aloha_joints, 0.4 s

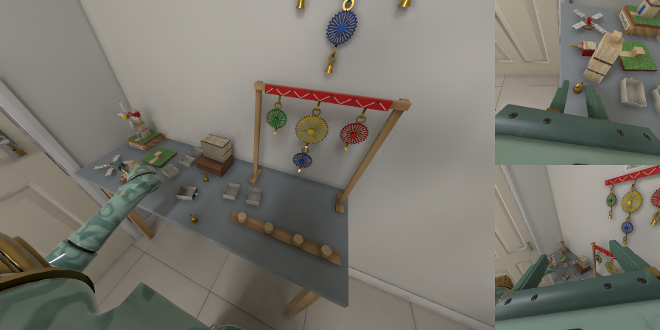R joints 101 49 -22 130 -110 81 10, 340 -114 665, 54 84 -8, 84 -53 9, 110. L joints -5 39 15 110 27 -110 -72, 361 610 88, 16 76 -63, 97 -22 -3, 31. Torso joints 322. Base. Head 24 42. Camera 148 34 585, 68 30 -67, 41 -91 0
[-0.092, 0.673, 0.258, 1.926, 0.471, -1.914, -1.256, 0.28, 1.764, 0.849, -0.381, 2.265, -1.921, 1.408, 0.169, 1.00, 0.322, 0.000, 0.000, 0.000, 0.421, 0.732]

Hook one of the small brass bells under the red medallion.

[-0.096, 0.702, 0.211, 1.833, 0.423, -1.783, -1.247, 0.28, 1.765, 0.849, -0.382, 2.265, -1.921, 1.409, 0.170, 1.00, 0.322, 0.000, 0.000, 0.000, 0.420, 0.732]
